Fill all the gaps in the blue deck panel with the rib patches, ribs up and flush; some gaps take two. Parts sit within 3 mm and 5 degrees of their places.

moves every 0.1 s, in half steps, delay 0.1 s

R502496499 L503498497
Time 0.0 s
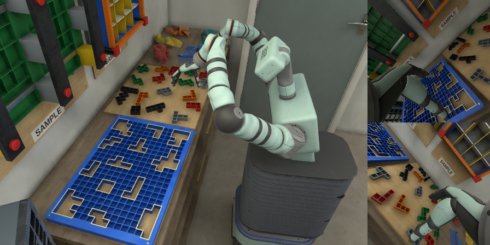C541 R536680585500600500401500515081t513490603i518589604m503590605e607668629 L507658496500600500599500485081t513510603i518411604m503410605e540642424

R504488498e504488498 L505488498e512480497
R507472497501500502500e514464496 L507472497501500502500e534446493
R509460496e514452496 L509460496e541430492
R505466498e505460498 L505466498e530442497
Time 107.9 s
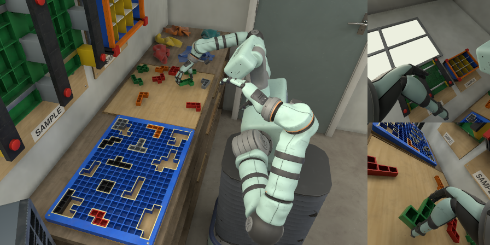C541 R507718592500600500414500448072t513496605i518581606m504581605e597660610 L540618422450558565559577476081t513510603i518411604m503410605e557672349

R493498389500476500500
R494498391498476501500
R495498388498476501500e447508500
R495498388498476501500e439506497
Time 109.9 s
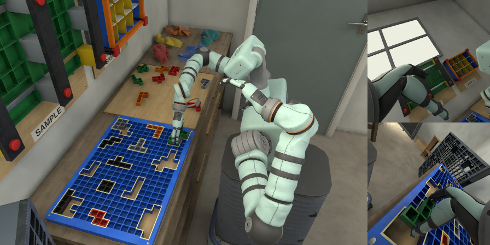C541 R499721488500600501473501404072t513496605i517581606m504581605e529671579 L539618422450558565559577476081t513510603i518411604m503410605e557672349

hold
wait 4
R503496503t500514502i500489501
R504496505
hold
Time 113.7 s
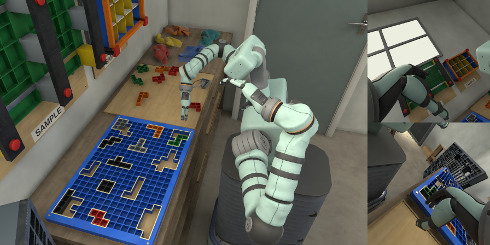C541 R508718523498600499485499401039t513514605i518565605m504565605e554670602 L540618422450558565559577476081t513510603i518411604m503410605e557672349

R528498604501490497500t500501500i500498500m500499500e575492530
R528498604502490499500t500507499i500494499m500497499
R526500600502490499500t500499500i500501500m500501500
R522514587502490499500m500501500
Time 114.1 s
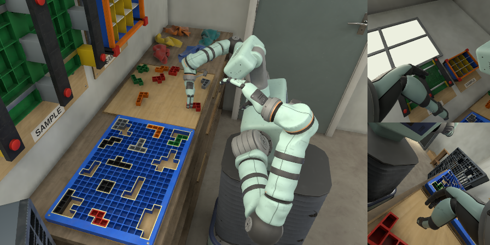C541 R515718548499600499493499400031t513518604i518561605m504563605e576668610 L540618422450558565559577476081t513510603i518411604m503410605e557672349

R517526567501492497500i500503501
R511524543
R507514525502498499500
hold
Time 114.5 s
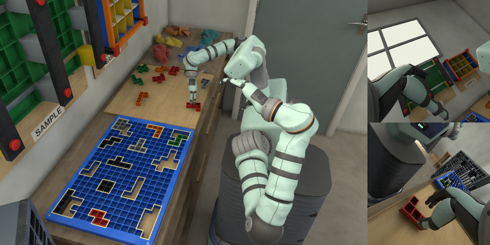C541 R517723559500600499497499400036t513516604i518564606m504564605e581669611 L540618422450558565559577476081t513510603i518411604m503410605e557672349

hold
R502498499
hold
hold
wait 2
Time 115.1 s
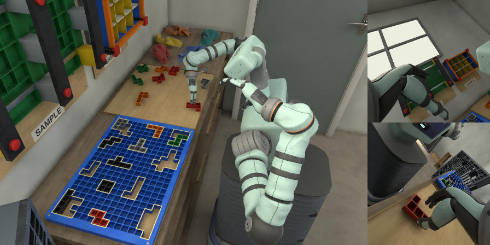C541 R517723559500600500497500400036t513516604i518564606m504564605e581669611 L540618422450558565559577476081t513510603i518411604m503410605e557672349

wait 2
R501508497
R501518497
R502520499
R502520499t500502500i500496499m500498500
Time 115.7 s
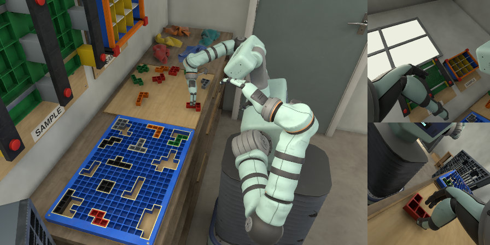C541 R517726559500600500497500400036t513516604i518564606m504564605e581670611 L540618422450558565559577476081t513510603i518411604m503410605e557672349

R502516499t500505500i500494499m500496500
R502508499i500495500m500496500
R502502499t500504500i500496500m500496500
Rt500503500i500496500m500496500
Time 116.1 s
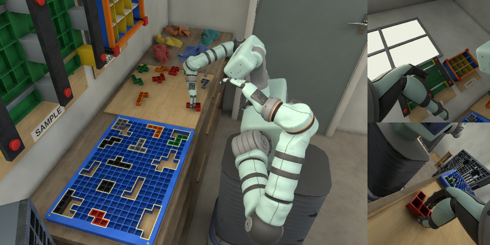C541 R517729559500600500497500400026t513520604i518558605m504560605e580671611 L540618422450558565559577476081t513510603i518411604m503410605e557672349

Rt500503500i500495500m500496500
Rt500503500m500496500
Rt500499500i500501500m500496500
Rt500501500i500499500m500501500
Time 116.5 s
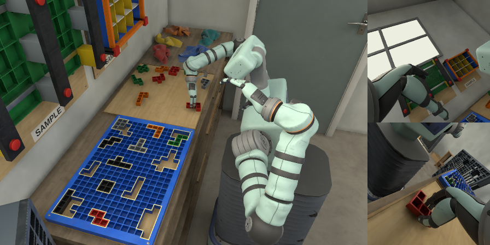C541 R517729559500600500497500400022t513521605i518555606m504556605e580672611 L540618422450558565559577476081t513510603i518411604m503410605e557672349

Rt500508498i500495498m500499499
Rt501514497i500491498m500497499
R503496501t501517495i499489497m500495498
R503488501
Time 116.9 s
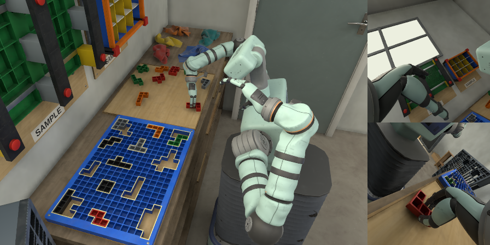C541 R517729559500600500497500400020t513522604i518555605m504556605e580672611 L540618422450558565559577476081t513510603i518411604m503410605e557672349

R502478499i499489496m500494498
R502466499
R499456498
R490458487500508500500
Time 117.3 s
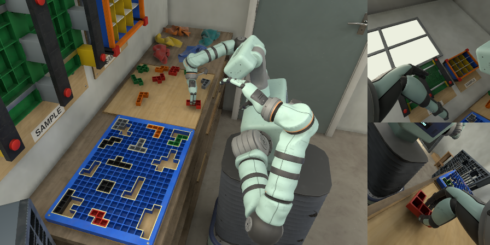C541 R517724559500600500497500400019t513523604i517554605m503555605e581670611 L540618422450558565559577476081t513510603i518411604m503410605e557672349

R478466475500518500500
R463478462500528500500e472496495
R454486453500536500500e461498491
R452492447500538500500e456502489
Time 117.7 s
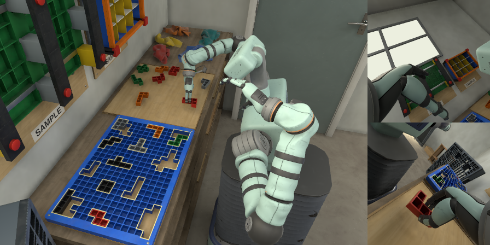C541 R511718553500600500481501402019t513523604i517554605m503555605e577668610 L540618422450558565559577476081t513510603i518411604m503410605e557672349

R451494445498538501500
R452498447499538503500
R451498450499538503500
R450496448498540501500
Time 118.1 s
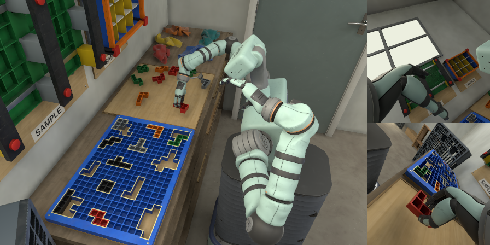C541 R499718541500600500454500411019t513523604i517554605m503555605e567669607 L540618422450558565559577476081t513510603i518411604m503410605e557672349

R450498448500540500500
R450498448501538502500
R450496448501538502500
R450496448499538503500
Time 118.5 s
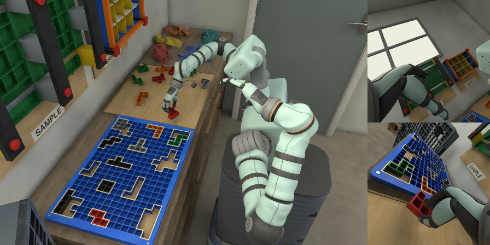C541 R488718530501600500430501429019t513523604i517554605m503555605e554668602 L540618422450558565559577476081t513510603i518411604m503410605e557672349

R452498447499540503500
R451498450501540502500
R451496450501538502500
R451498450501538502500
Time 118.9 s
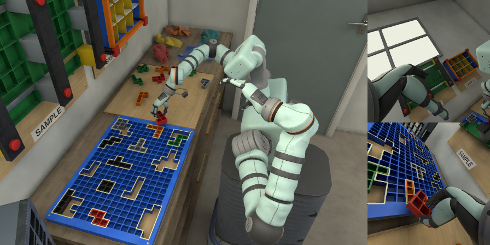C541 R476718519501600500412501453019t513523604i517554605m503555605e541666591 L540618422450558565559577476081t513510603i518411604m503410605e557672349

R451498450501538502500
R453498449501538502500
R453498449501540502500e452486419
R451498450501540502500
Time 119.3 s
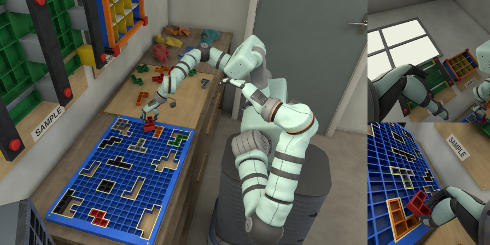C541 R465718507501600500402501480019t513523604i517554605m503555605e529664577 L539618422450558565559577476081t513510603i518411604m503410605e557672349

R451498450501538502500
R451496450501538502500
R452496452499538503500
R459498459499532503500
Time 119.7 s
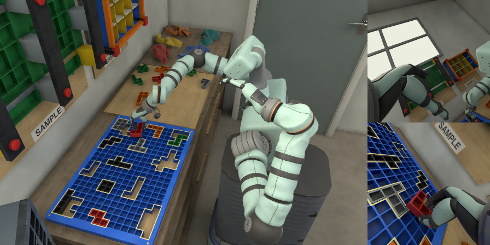C541 R453718496501600500400501509019t513523604i517554605m503555605e520662557 L539618422450558565559577476081t513510603i518411604m503410605e557672349

R470498468501526502500
R480498481501518502500
R491498489501510502500
R498496496
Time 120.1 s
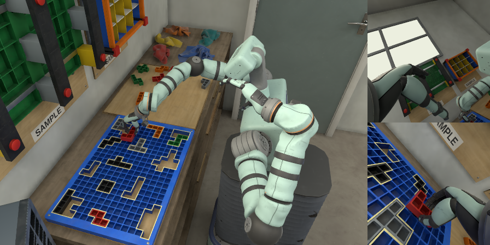C541 R447718490501600500404500526019t513523604i517554605m503555605e517663542 L539618421450558565559577476081t513510603i518411604m503410605e557672349

hold
hold
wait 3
R503496503
hold
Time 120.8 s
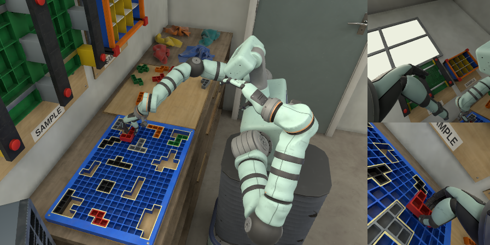C541 R446718489500600500404500527019t513523604i517554605m503555605e517663540 L539618422450558565559577476081t513510603i518411604m503410605e557672349

hold
hold
B501503500
B505512500
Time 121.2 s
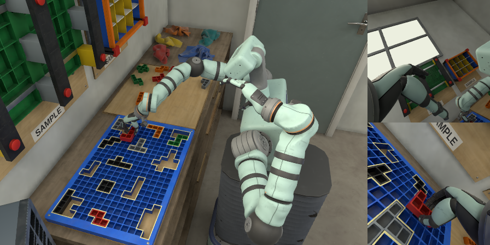C541 R446718489500600500404500527019t513523604i517554605m503555605e517663540 L540618422450558565559577476081t513510603i518411604m503410605e557672349

B510524500
R498502495 B514536500
B518546500
B521553500
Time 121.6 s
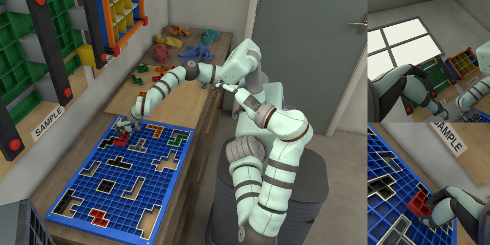C541 R437718477500600500404500527019t513523604i517554605m503555605e507664527 L530618409450558565559577476081t513510603i518411604m503410605e547672336

B522556500
B521555500
B520551501
B518545501
